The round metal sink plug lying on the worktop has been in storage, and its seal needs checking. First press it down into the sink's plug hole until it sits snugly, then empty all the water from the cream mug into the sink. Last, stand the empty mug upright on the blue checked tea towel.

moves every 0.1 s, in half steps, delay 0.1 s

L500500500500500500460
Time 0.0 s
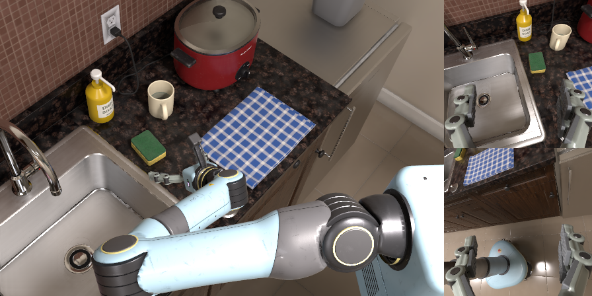C555 R698788476428567520556538574104e737753385 L499771427447559561581513558104e485705333

L510500500500498498460
L528504503496496493460
L543506506496496491460
L554508509493496489463
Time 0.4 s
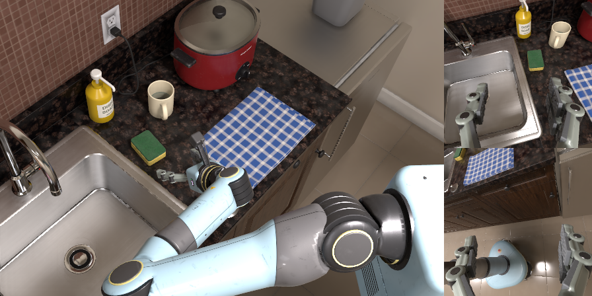C555 R698789476428567520556538574104e737753385 L502771427448562558580511559074e489717328

L567512512492494485500
L581514517489494482500
L587516517489492480500
L597518517488490478500
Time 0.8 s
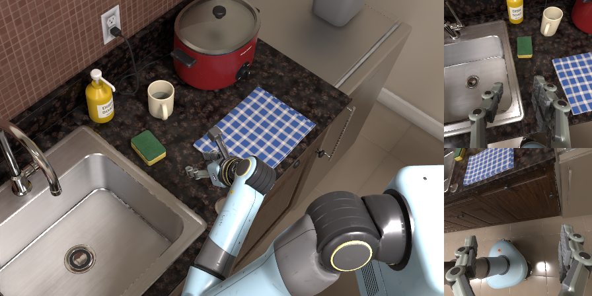C555 R698788476428567520556538574104e737753385 L516774430453571552578507562044e515752326

L605520517486490477500
L601516516486490477500
L586514516487492481500
L554510509491494488500
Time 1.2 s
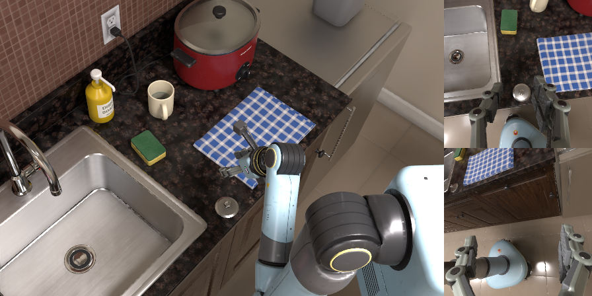C555 R698789476428567520556538574104e737753385 L536777433461582541574501567044e556773341

L523504502
hold
hold
hold
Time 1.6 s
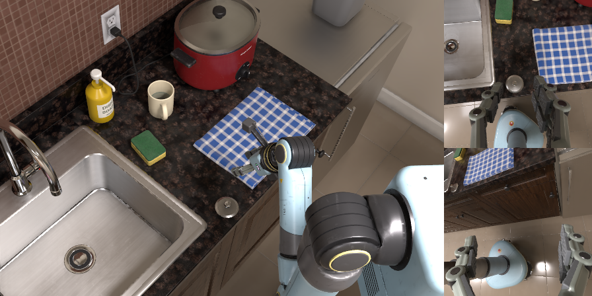C555 R698789476428567520556538574104e737753385 L541778434464585538573500569044e570774346

L500500500
L500502500
R500508498e500508500 L498510499e497510497
R500520498e502522500 L498522499e498522499
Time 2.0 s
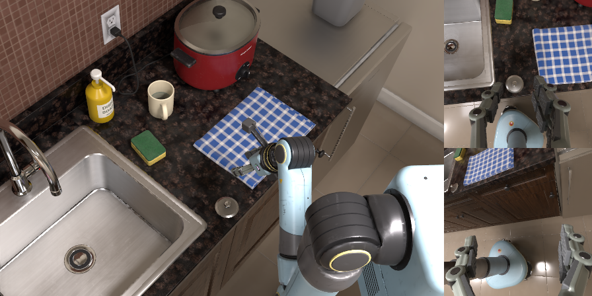C555 R698789476428567520556538574104e737753385 L541779434464585538573500568044e570774346

R500536498e500536500 L500536500e498536499
R500546500e498544500 L500546500e499542496
R500554500e496546501 L500552500e500544494
R500548500e498544500 L500548500e501544496
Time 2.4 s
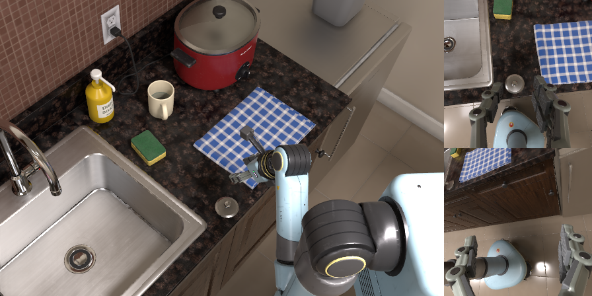C555 R698797476428567520556538574104e737760385 L541787434464585538573500568044e570780345

R500542500e500542500 L500542500e501542498
R500540500e500542500 L500540500e500542498
R500542500e500542500 L500542500e500542498
R500538498e502542500 L500540498e500542500
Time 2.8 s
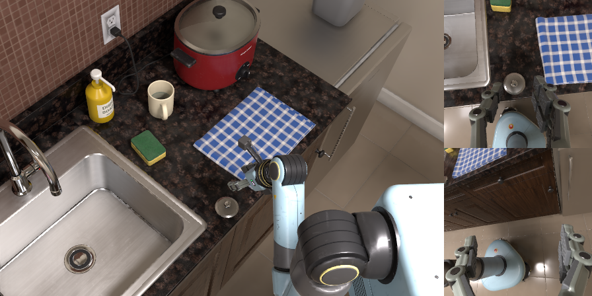C555 R698806476428567520556538574104e737769385 L541796434464585538573500568044e570789345

R500540498e500542500 L500542498e500542498
R500542500e500542500 L500540500e500542500
R500540500e500542500 L500540500e500542502
R500540500e502542500 L500540500e500542500
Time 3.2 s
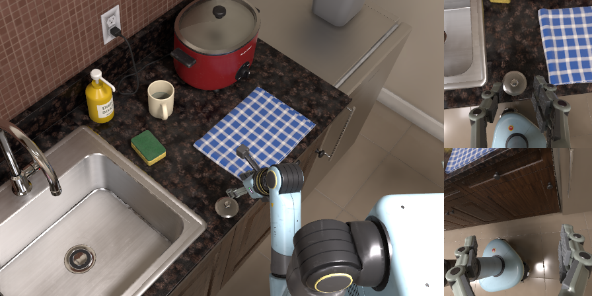C555 R698815476428567520556538574104e737778385 L541805434464585538573500568044e570797345

R500540498e502542500 L500540500e500542500
R500538498e502542500 L500538498e500542502
R500528500e506538500 L500528500e500544508
R500516500e504526501 L500516500e500530508
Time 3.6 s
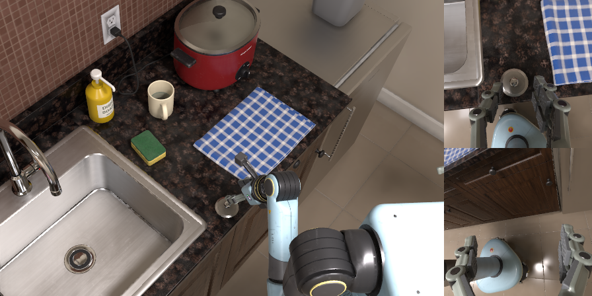C555 R698823476428567520556538574104e737786385 L541813434464585538573500568044e570806345

L500504500
hold
hold
hold
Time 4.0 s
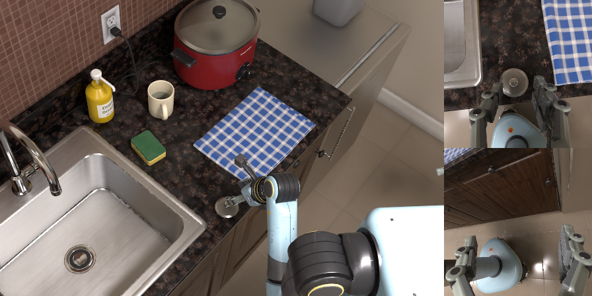C555 R698824476428567520556538574104e738789385 L541814434464585538573500568044e570810346

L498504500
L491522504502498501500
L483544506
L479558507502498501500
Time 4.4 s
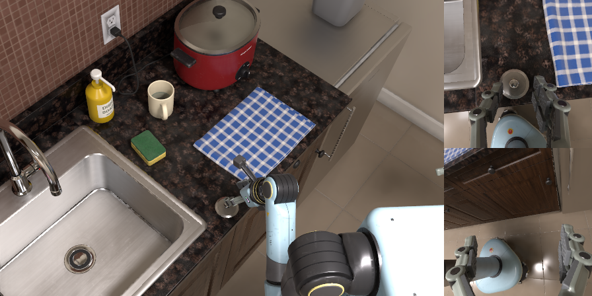C555 R698824476428567520556538574104e738789385 L540817435463584539572500569044e569810345

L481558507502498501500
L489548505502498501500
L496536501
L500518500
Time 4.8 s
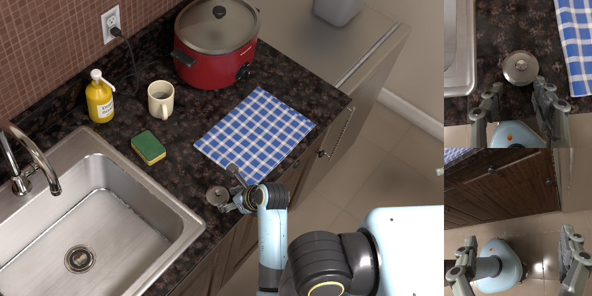C555 R698824476428567520556538574104e738789385 L537828436461583539571500570044e564809340

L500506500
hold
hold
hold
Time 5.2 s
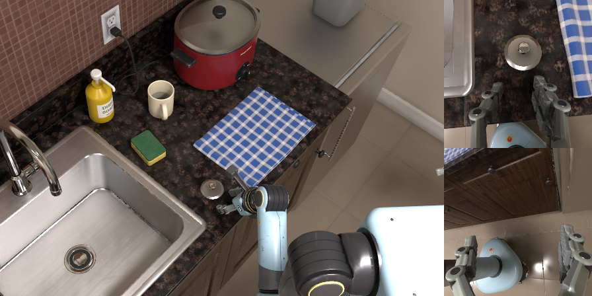C555 R698824476428567520556538574104e738789385 L537830436461583539571500570044e565809339

hold
L492486508
L483474521
L472472536502500501500
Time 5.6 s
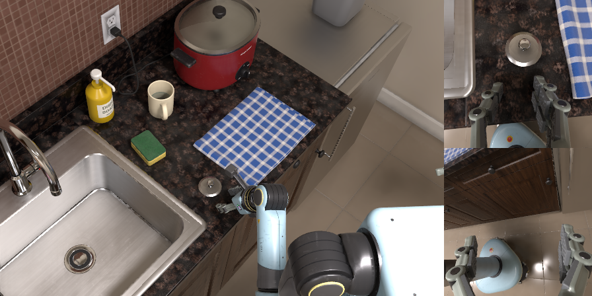C555 R698824476428567520556538574104e738789385 L536828437461583539571500570044e564809340

L466480546502500501500
L461490551502500501500
L463500548502500501500
L470512538502500501500
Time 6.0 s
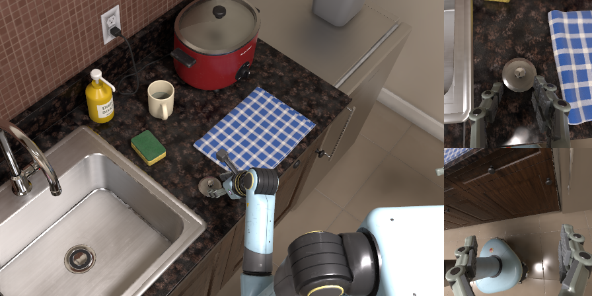C555 R698824476428567520556538574104e738789385 L528825447460582540571500570044e554809349

L480518526
L489522513
L493520506
L496512501
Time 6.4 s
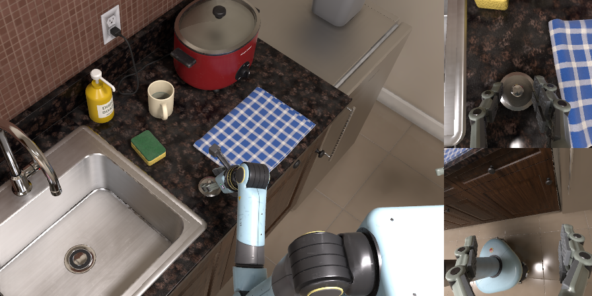C555 R698824476428567520556538574104e738789385 L524829452460582541571500570044e550808353

hold
hold
hold
L500500500500500500460
L500500500500500500460
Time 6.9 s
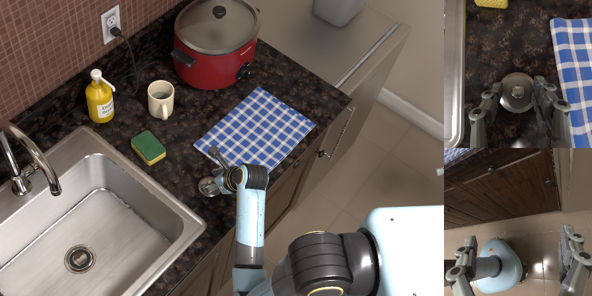C555 R698824476428567520556538574104e738789385 L524830452460582541571500570044e550808352

L500500500500500500460
L500500500500500500466
hold
hold
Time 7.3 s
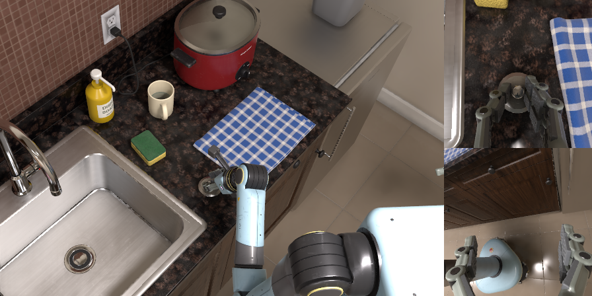C555 R698824476428567520556538574104e738789385 L524830452460582541571500570021e550808353

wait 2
L496474499500498500500
L486450495500494502500
L455442484500484502500
L421454474500470500500
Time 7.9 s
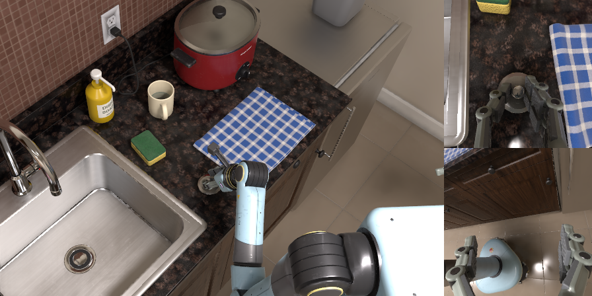C555 R698824476428567520556538574104e738789385 L523825452459582541570500571021e548807354

L394474465500460500500
L383494459498456500500
L380504458498454500500
L382508457498454500500
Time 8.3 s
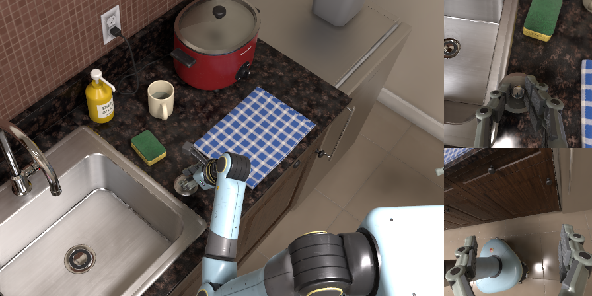C555 R698824476428567520556538574104e738789385 L503819445450582529550500587021e527799353

L386516456500456500500
L388526456500460500500
L394542454500464502500
L400554453500470502500
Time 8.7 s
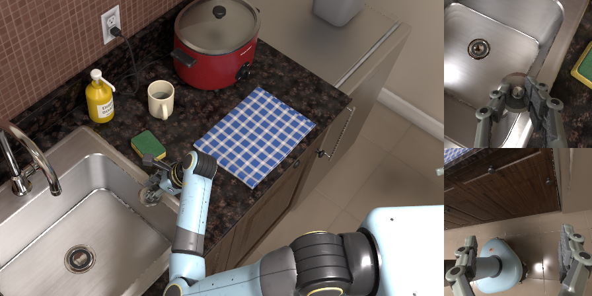C555 R698824476428567520556538574104e738789385 L479822436444582512521500598021e511788350

L410568454500476500500
L419580456500482500500
L430592460500488500500
L438596460500492502500
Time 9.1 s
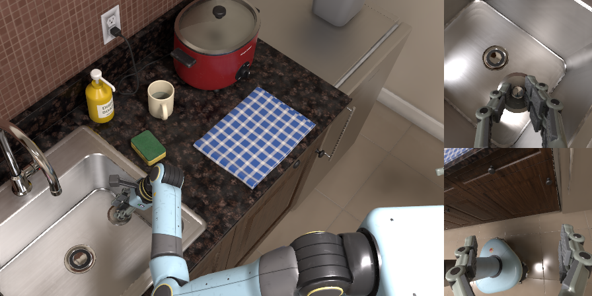C555 R698824476428567520556538574104e738789385 L460836427443582501502500600021e506784348

L445598462500494502500
L450594465500496502500
L460578473500496500500
L472556480
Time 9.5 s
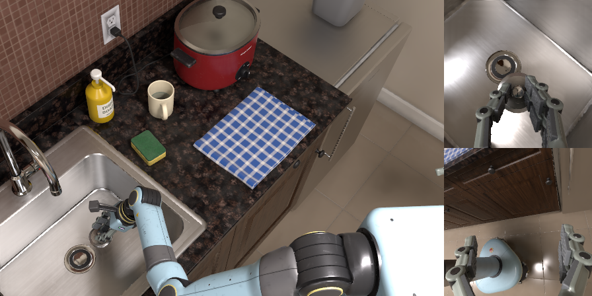C555 R698824476428567520556538574104e738789385 L447856418442582497495500600021e510787350

L487530491
hold
hold
hold
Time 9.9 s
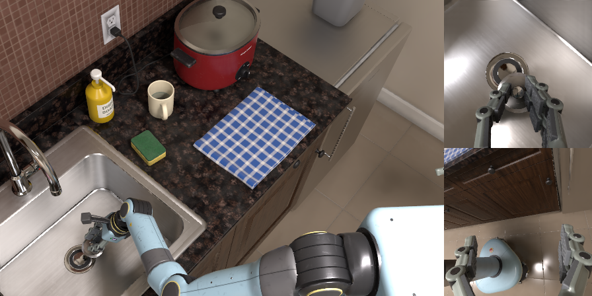C555 R698824476428567520556538574104e738789385 L443863416442582496494500600021e511788352

hold
hold
L485504489
L468510479
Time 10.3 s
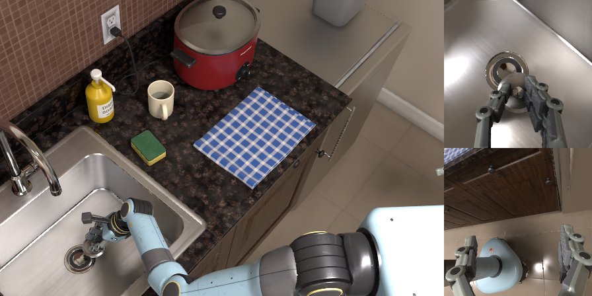C555 R698824476428567520556538574104e738789385 L443863416442582497495500600021e511788352

L456514472
L458518471
L468520479
L483522490
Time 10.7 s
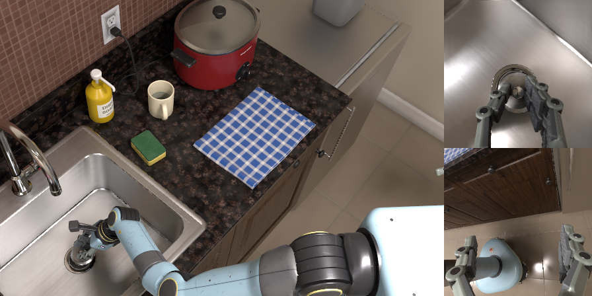C555 R698824476428567520556538574104e738789385 L434867410443582496494500600021e509786353

L495520497
L501516498
L502512500
L502510500
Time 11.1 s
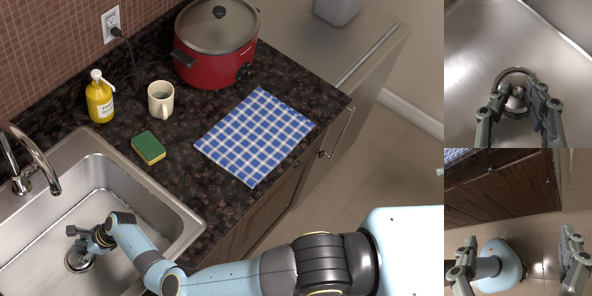C555 R698824476428567520556538574104e738789385 L433871409442582497495500600021e511787356

hold
hold
hold
L500504500500500500510
L500502500500500500508
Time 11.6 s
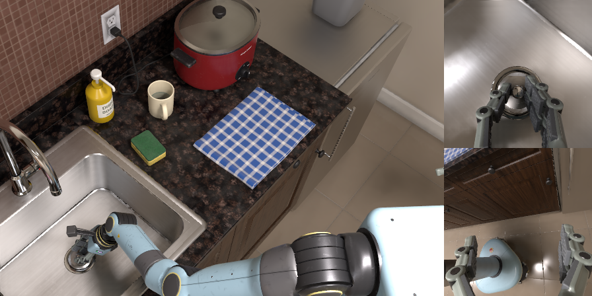C555 R698824476428567520556538574104e738789385 L433871409442581497495500600021e511787357

L500498500
L500492500
L500482498
L497474497
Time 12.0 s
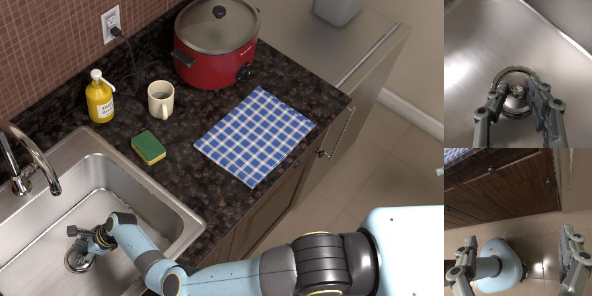C555 R698824476428567520556538574104e738789385 L433871410442581497495500600029e511787357

L488474495
L482482492502498500500
L484490494
hold
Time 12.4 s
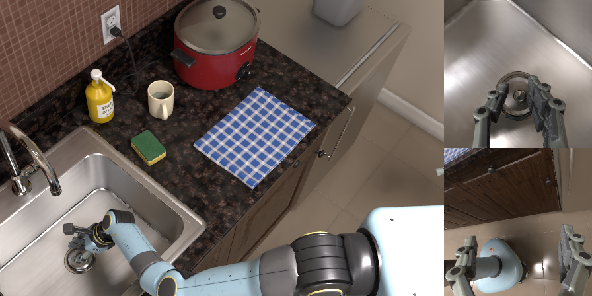C555 R698824476428567520556538574104e738789385 L431866409442581497494500600029e508785354

L500498498
hold
L500498500500500500471
L500500500
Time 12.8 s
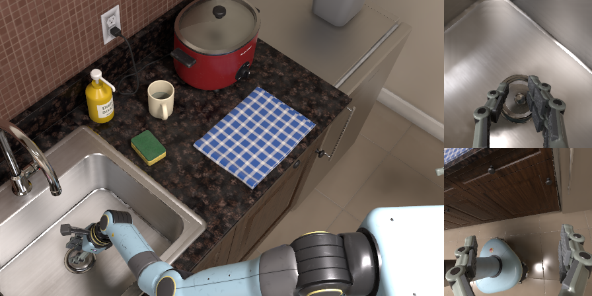C555 R698824476428567520556538574104e738789385 L430866408442581497494500600029e508785353

hold
L500502500498500500500
L500502500
L500506500
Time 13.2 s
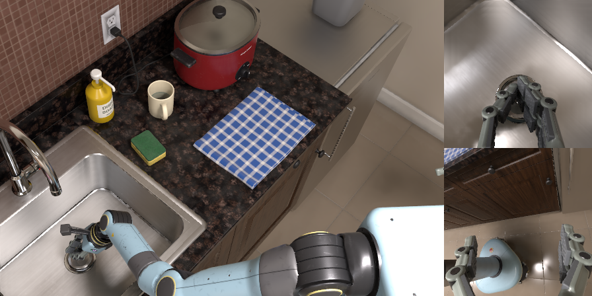C555 R698824476428567520556538574104e738789385 L430866408442581496494500600000e508785354

L502510500500502500500
L502514500
L502522500
L504530499
